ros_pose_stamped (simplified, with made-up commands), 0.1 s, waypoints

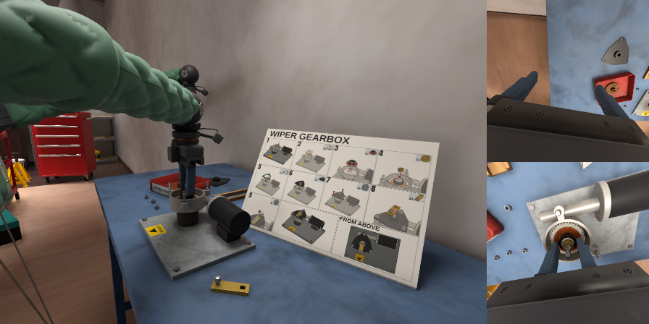R 657 -296 970, 0 0 -100, 16 -99 0, 34. L 809 275 1124, 0 0 -100, 0 -100 0, 110. Camera 518 -903 1183, 44 87 -22, 90 -44 3
right_pose: {position: {x: 0.6572, y: -0.2958, z: 0.9699}, orientation: {x: 0.997, y: 0.080, z: -0.001, w: 0.000}}
right_gripper: {position: 0.0338}
left_pose: {position: {x: 0.8089, y: 0.2748, z: 1.1237}, orientation: {x: -1.000, y: 0.000, z: 0.001, w: 0.001}}
left_gripper: {position: 0.1100}

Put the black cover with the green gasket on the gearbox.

right_pose: {position: {x: 0.6571, y: -0.2955, z: 0.9983}, orientation: {x: 0.997, y: 0.078, z: 0.000, w: 0.000}}
left_pose: {position: {x: 0.8089, y: 0.2751, z: 1.1236}, orientation: {x: -1.000, y: 0.000, z: 0.000, w: 0.001}}
